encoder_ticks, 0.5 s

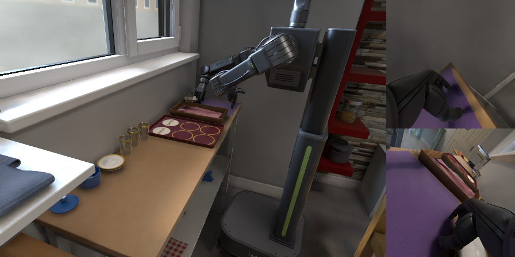R joints 69 33 -99 43 135 -66 -107, 567 -241 16, 3 2 -100, -14 99 2, 27, tips 13 12 104, 13 66 105, 5 37 62, -9 34 55, -18 33 49. L joints 53 -13 -93 69 51 -45 5, 356 -272 17, 1 -2 -100, -14 99 -2, 27, tips 12 -12 104, 13 -67 105, 5 -37 62, -8 -33 56, -18 -33 50. Torso joints 744. Base. Camera -54 1107 514, 40 -81 -43, -88 -47 5
2836,2426,916,2534,3587,1293,831,27,13,12,104,13,66,105,5,37,62,-9,34,55,-18,33,49,2653,1902,987,2833,2630,1540,2100,27,12,-12,104,13,-67,105,5,-37,62,-8,-33,56,-18,-33,50,744,0,0,2048

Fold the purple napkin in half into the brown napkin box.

2830,2419,918,2521,3587,1292,825,27,13,13,104,13,66,105,5,37,62,-9,34,56,-18,33,49,2646,1899,987,2822,2628,1546,2093,27,13,-13,104,13,-66,105,5,-37,62,-8,-34,56,-18,-33,50,744,0,0,2048
